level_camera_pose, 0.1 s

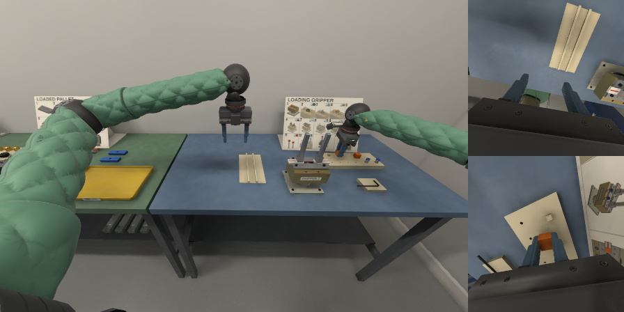R 537 456 659, 1 100 -1, 19 1 98, 23. L 4 299 527, 0 100 0, 100 0 0, 68. Base. Camera 511, 0 58 81, 100 0 0
R634614415501600499519501598023 L501575382500600500600500500068 B500500500

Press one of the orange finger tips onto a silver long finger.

R630604412501600499518501598000
